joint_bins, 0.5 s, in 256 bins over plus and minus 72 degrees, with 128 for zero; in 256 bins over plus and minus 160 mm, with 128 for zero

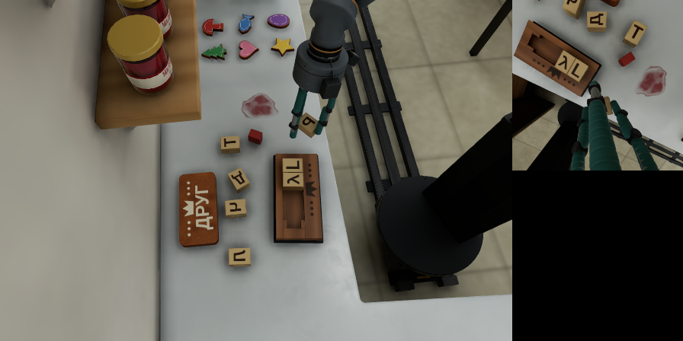R joints 91 -69 58 74 5 50 -95, 543 -278 93, 20 15 -97, 74 -67 4, 56. Torso joints 954. Base. Camera 824 82 839, -16 -38 -91, -90 44 -2

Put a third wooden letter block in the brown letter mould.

107 132 126 127 99 133 234 87 127 128 128 128
